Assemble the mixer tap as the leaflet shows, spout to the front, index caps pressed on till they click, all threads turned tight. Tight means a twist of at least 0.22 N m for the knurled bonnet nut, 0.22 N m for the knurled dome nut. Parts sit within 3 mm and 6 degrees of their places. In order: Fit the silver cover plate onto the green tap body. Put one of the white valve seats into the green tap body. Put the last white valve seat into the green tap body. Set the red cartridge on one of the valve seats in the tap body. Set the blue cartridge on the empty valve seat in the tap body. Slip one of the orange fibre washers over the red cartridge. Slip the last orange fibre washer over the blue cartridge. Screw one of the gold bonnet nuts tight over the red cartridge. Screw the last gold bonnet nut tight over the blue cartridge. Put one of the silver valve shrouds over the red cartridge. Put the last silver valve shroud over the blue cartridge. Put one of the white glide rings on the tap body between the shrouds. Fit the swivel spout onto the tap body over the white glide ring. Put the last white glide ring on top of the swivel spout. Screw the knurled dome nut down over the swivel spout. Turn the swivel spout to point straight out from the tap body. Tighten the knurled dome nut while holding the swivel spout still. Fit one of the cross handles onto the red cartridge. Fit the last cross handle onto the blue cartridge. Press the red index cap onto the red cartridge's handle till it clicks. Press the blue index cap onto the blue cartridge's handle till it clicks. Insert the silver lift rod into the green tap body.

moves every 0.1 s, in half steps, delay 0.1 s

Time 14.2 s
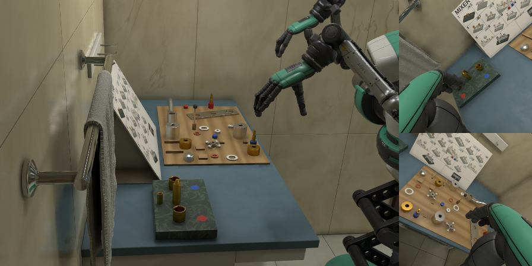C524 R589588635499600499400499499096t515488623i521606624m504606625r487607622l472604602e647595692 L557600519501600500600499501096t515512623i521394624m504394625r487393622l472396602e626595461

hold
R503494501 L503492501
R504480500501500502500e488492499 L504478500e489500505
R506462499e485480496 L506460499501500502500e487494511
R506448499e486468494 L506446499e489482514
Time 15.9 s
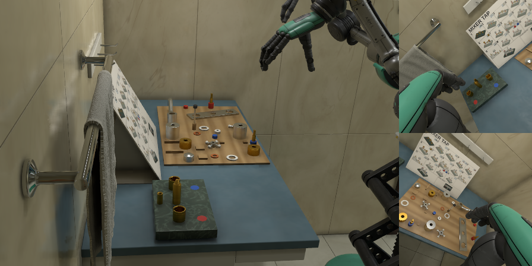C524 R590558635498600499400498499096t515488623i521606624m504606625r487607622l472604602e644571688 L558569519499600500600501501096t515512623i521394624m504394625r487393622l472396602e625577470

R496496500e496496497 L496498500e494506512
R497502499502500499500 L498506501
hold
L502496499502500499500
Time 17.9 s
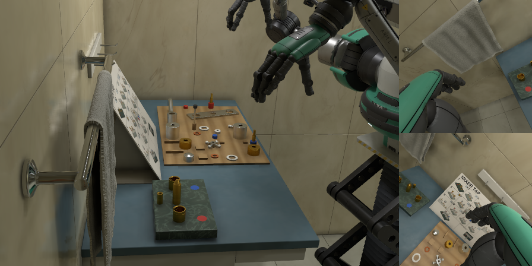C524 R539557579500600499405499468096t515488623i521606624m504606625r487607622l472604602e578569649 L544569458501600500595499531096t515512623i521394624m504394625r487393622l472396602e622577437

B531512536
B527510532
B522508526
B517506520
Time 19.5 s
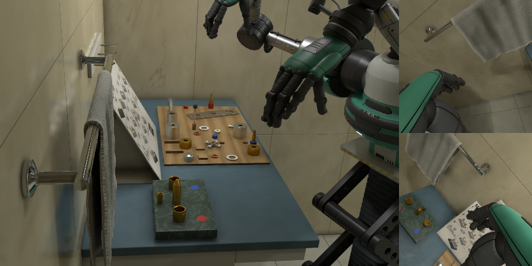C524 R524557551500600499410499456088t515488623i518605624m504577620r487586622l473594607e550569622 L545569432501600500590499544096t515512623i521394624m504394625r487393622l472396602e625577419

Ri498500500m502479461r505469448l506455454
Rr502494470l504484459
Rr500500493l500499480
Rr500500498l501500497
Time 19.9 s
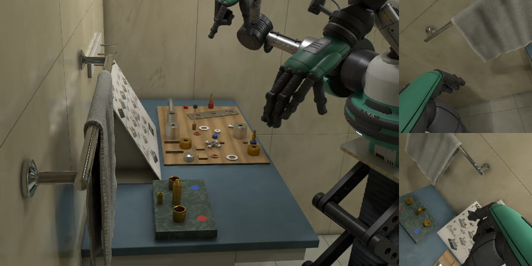C524 R523557551500600499410499456072t515488623i515605624m506544575r490540568l478539563e550569622 L545569432501600500590499544096t515512623i521394624m504394625r487393622l472396602e625577419

Rr500500498l501500497
R502500499497500499500l501500498
R503502496495500498500
R505504491491500495500l500501499
R507506488485500492500e512502516
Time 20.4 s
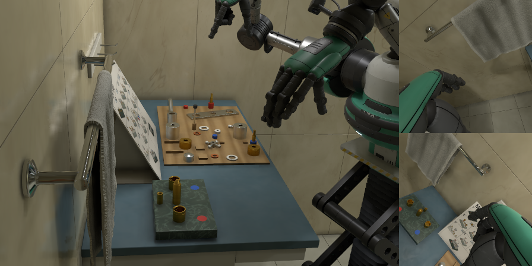C524 R524557550500600497410499456072t515488623i515606624m506544575r490540566l479538560e550569623 L545569432501600500590499544096t515512623i521394624m504394625r487393622l472396602e625577419

R510508484480500490500e515502522
R513508481475500485500e517508525
R517506476469500482500e519508526
R523506474465502477500e524508531
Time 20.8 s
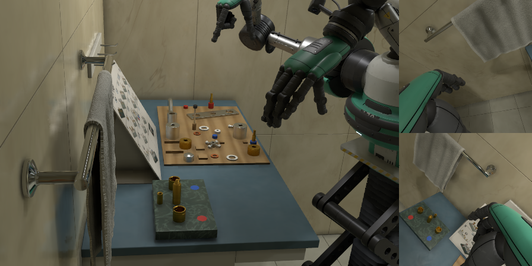C524 R526559546508598484410500456072t515488623i515606624m506544575r490540566l479539559e552570627 L545569432501600500590499544096t515512623i521394624m504394625r487393622l472396602e625577419

R526502472460504473500e528512535
R531496472455506466500e532514538
R534488473450508460500e537516540
R533478475444510454500e542516542
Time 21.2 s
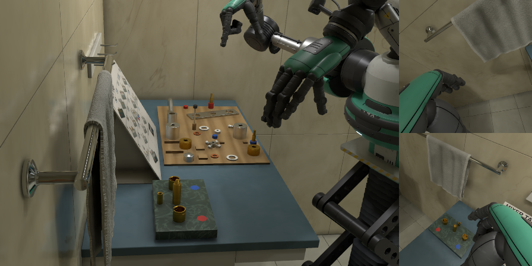C524 R532559539525587458410505457072t515488623i515606624m506544575r490540566l479539559e558572633 L545569432501600500590499544096t515512623i521394624m504394625r487393622l472396602e625577419

R530466479439512447500e548516544
R524454486436516440500
R515442495432520433500
R502432508429524426500
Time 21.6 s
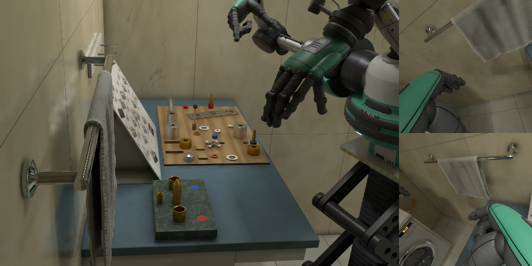C524 R539551534545549425411521460072t515488623i515606624m506544575r490540566l479539559e567575642 L545569432501600500590499544096t515512623i521394624m504394625r487393622l472396602e625577419

R485424525423526419500
R464422546419528415500e572518539
R443426570415532410500e574522533
R423436595411534407500
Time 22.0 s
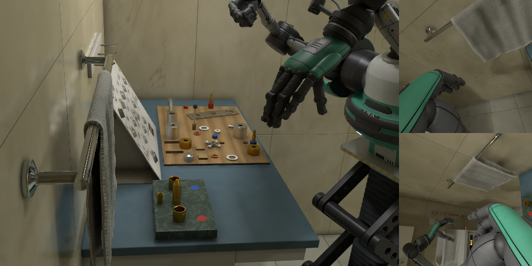C524 R536533538537478410423546456072t515488623i515606624m506543575r490540566l479539559e580579650 L545569432501600500590499544096t515512623i521394624m504394625r487393622l472396602e625577419

R408456622407536405500
R398484649403540405500
R398518671399544406500
R406556687396546408500
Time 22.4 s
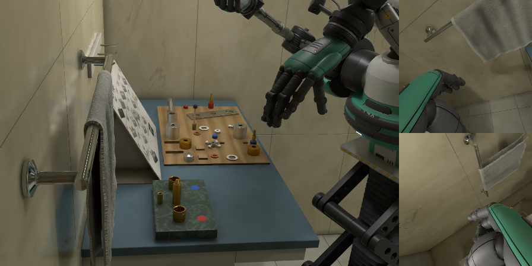C524 R516521563480419445446556437072t515488623i515606624m506543575r490540566l479539559e597583655 L545569432501600500590499544096t515512623i521394624m504394625r487393622l472396602e625577419

R423592699393550412500
R444624707393556416500e582510500
R451636717399558424500e556506495
R452634718408558433500e526508499
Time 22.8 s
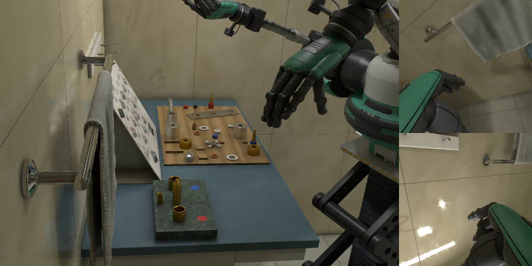C524 R497540607425438523449532420072t515488623i515606624m506543575r490540566l479539559e615585656 L545569432501600500590499544096t515512623i521394624m504394625r487393622l472396602e625577419

R459632711418556440500e502504499
R477636687424550443500e494506501
R499638658426544447500e487508500
R516632630427540449500e487504502
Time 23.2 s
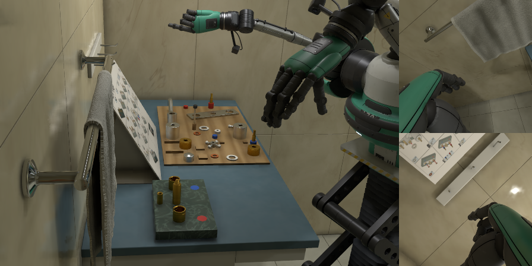C524 R489571652430504572429512430072t515488623i515606624m506543575r490540566l479539559e618587656 L545569432501600500590499544096t515512623i521394624m504394625r487393622l472396602e625577419

R530628603430536452500e485506501
R539616577433530457500e491508500
R544606554436526460500e491506500
R545588538439522465500e489502501
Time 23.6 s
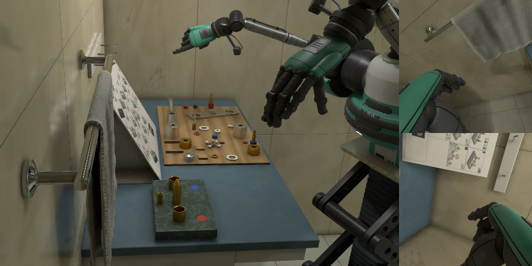C524 R496600675460561569416506446072t515488623i515606624m506543575r490540566l479539559e616588656 L545569432501600500590499544096t515512623i521394624m504394625r487393622l472396602e625577419

R544574523443518470500
R544562512448514474500
R540548505452512479500
R534536501456510481500
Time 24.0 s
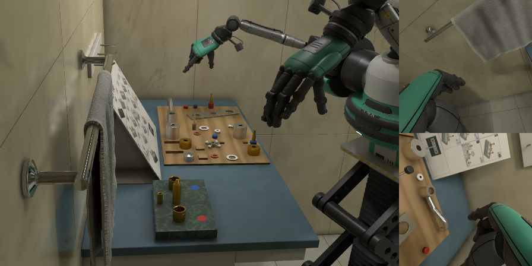C524 R506618679484590540411505455072t515488623i515606624m506543575r490540566l479539559e614589656 L545569432501600500590499544096t515512623i521394624m504394625r487393622l472396602e625577419

R528526498462508485500
R524518495468506489500
R521512497473506491500
R517508498477504493500
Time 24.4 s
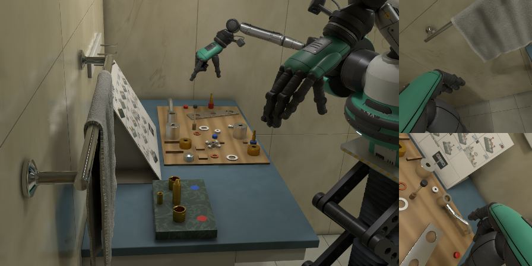C524 R513625678496599514409502459072t515488623i515606624m506543575r490540566l479539559e613590656 L545569432501600500590499544096t515512623i521394624m504394625r487393622l472396602e625577419

R510504497482502495500
R507502497489502496500e498494501
hold
hold
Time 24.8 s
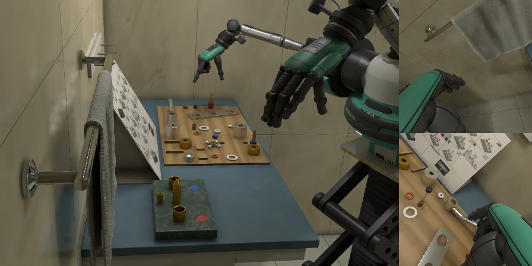C524 R516626676500600500408500461072t515488623i515606624m506543575r490540566l479539559e612590656 L545569432501600500590499544096t515512623i521394624m504394625r487393622l472396602e625577419

hold
hold
R501494502t500503501i500498501
R501494502499498503500t500508502i500492502
R500524500t500511501i500488501
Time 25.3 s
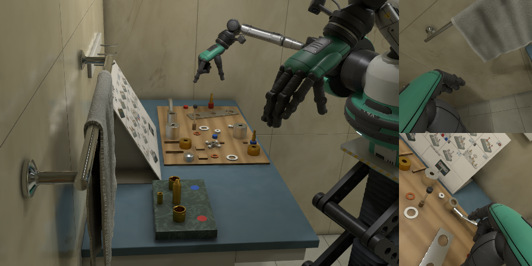C524 R516626676500600500408500461071t515488623i515605624m506543575r490540566l479539559e613590656 L545569432501600500590499544096t515512623i521394624m504394625r487393622l472396602e625577419

R500564500500500500500t500512500i500489500
R500586500t500509498i500493498
R500590500t500509493i500492490
R502590499t500511485i500488482
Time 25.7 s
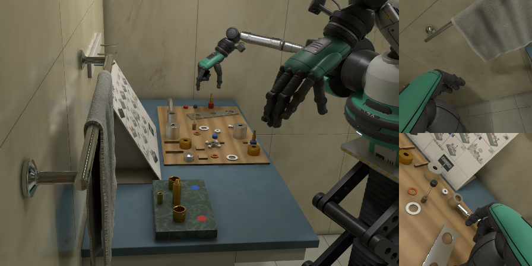C524 R516636677500600500408500460049t515503624i515590625m506543575r490540566l479539559e613592656 L545569432501600500590499544096t515512623i521394624m504394625r487393622l472396602e625577419

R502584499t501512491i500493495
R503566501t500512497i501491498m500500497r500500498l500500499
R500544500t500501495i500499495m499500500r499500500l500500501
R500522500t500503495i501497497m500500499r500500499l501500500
